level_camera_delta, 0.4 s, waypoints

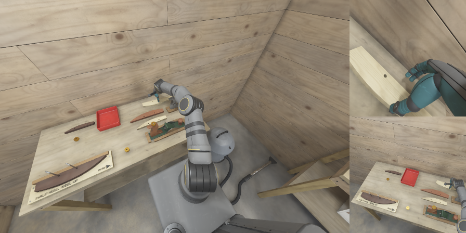R -139 624 701, 0 100 0, -37 0 93, 61, tips 13 3 105, 18 76 106, 4 76 105. Base. Camera 1554, 0 77 63, 100 0 0

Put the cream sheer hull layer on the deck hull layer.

R500533500500500500492t500503500i500496500m500495501 B500500500
